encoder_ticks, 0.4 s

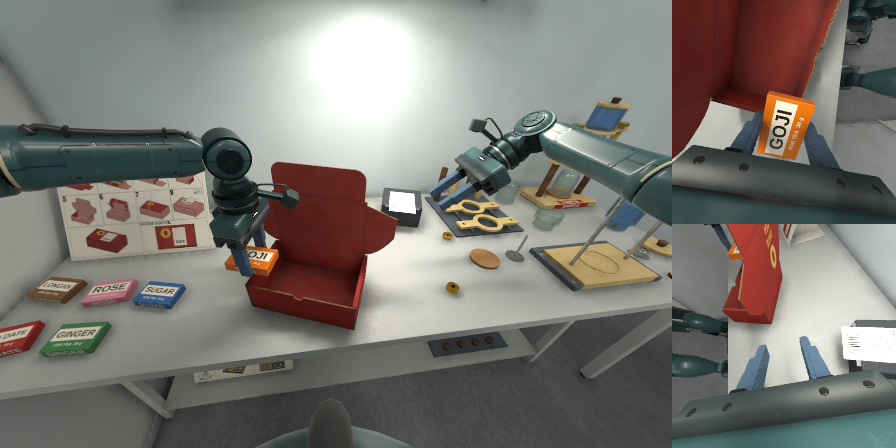R joints 93 42 -92 51 139 -87 -85, 584 -241 192, -4 74 -67, 100 5 0, 44. L joints 110 37 -109 101 104 -81 -41, 461 151 133, 0 0 -100, -98 20 0, 55. Torso joints 290. Base. Camera 116 -2 472, 80 -1 -60, -2 -100 0
3111,2527,1006,2627,3633,1055,1086,44,3295,2465,808,3194,3233,1129,1581,55,290,0,0,2048

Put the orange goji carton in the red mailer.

3110,2527,1006,2627,3634,1056,1085,44,3205,2340,793,3078,3192,1199,1563,52,291,0,0,2048
